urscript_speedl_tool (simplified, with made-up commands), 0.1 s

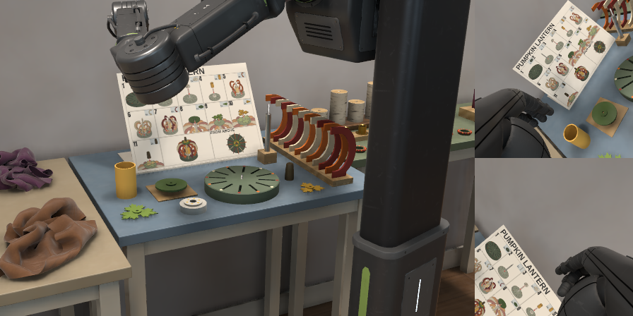R -58 193 1713, 0 100 0, -65 0 76, 72, tips 13 -10 103, 15 89 104, 3 60 99, -10 67 102, -22 75 91. L -209 350 1365, 0 100 0, 10 0 -99, 81, tips 13 10 103, 18 -89 104, 3 -90 105, -11 -90 102, -24 -88 86. Base. Camera 1472, 0 35 94, 100 -1 0

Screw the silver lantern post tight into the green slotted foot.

right: speedl(in_tool([0.000, 0.000, 0.000, 0.00, 0.00, 0.00]), a=5)
right: rq_move(65)
right: set_thumb([0.000, 0.000, 0.000])
right: set_index([0.000, 0.000, 0.000])
right: set_middle([-0.001, -0.006, -0.031])
right: set_ring([0.000, -0.006, -0.067])
right: set_little([0.002, -0.010, -0.175])
left: speedl(in_tool([0.000, 0.000, 0.000, 0.00, 0.00, 0.00]), a=5)
left: rq_move(0)
left: set_thumb([0.000, 0.000, 0.000])
left: set_index([0.000, 0.000, 0.000])
left: set_middle([0.000, 0.000, 0.000])
left: set_ring([0.000, 0.000, 0.000])
left: set_little([0.000, 0.000, 0.000])
set_base([0.000, 0.000, 0.00])
